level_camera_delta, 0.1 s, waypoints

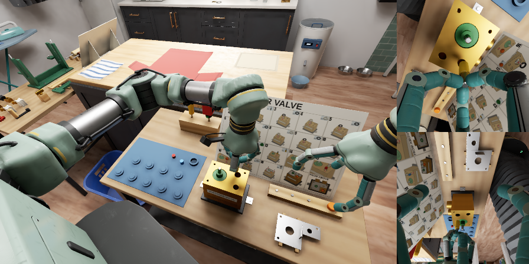R 258 409 224, -26 96 11, -78 -14 -61, 110, tips 0 -63 147, 55 31 147, -55 31 147. L 77 474 322, 0 100 0, -60 0 80, 6, tips 0 13 132, 8 -4 131, -9 -6 132. Base. Camera 651, -6 72 69, 100 8 0

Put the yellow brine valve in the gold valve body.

R500500500500501500499i499499500m501499500 L507520495500500499494t500493496i497504498m506507494 B500500500
